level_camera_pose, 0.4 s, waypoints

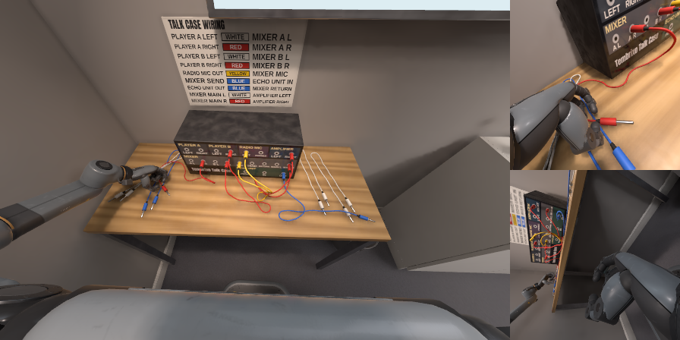R 147 704 -43, -95 -19 24, 12 49 87, 13, tips 17 26 108, 26 67 109, 6 44 75, -13 41 67. L -409 625 406, 25 96 -10, -30 -2 -95, 7, tips 17 -30 107, 25 -63 109, 6 -44 75, -13 -40 67. Base. Head 2 52. Camera 1440, 0 79 61, 100 0 0
R537676239405481524512549587013t500500500i500500500m500500500r500500500 L398656351525596490470498405007t500500500i500500500m500500500r500500500 B500500500 E500500

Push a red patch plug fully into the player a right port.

Rt500499501r500500499 L398660352525596490470498405007i500500499r500500499 E499500
